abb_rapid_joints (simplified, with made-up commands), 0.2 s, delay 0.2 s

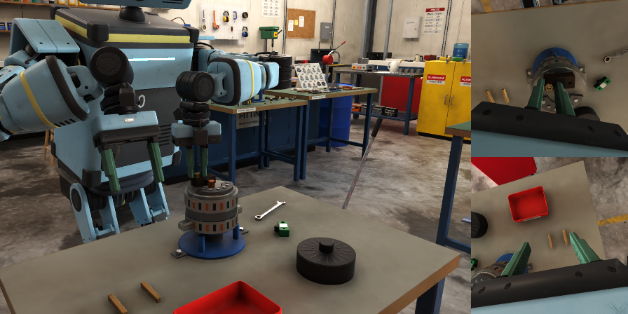R joints 71 53 -47 121 -122 102 61, 477 -291 250, 40 -7 -92, -16 -99 1, 74. L joints 102 6 -94 101 -93 86 -111, 367 -48 186, 0 0 -100, 43 90 0, 21. Torso joints 489. Base. Camera 1068 -671 485, -65 71 -27, 73 68 1
T_ROB_R: MoveAbsJ [71.0,53.0,-47.2,121.1,-122.4,102.4,60.7], v10, fine, tool0;
T_ROB_R: g_MoveTo 74.0;
T_ROB_L: MoveAbsJ [102.2,6.5,-94.0,101.2,-93.3,86.2,-110.8], v10, fine, tool0;
T_ROB_L: g_MoveTo 21.0;
Set_torso [488.7];
Set_base [0.0,0.0,0.0];

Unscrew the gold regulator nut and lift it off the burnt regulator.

T_ROB_L: MoveAbsJ [102.4,6.4,-94.3,101.0,-92.8,86.0,-137.6], v10, fine, tool0;
T_ROB_L: g_MoveTo 0.0;
Set_base [-0.1,0.1,0.0];
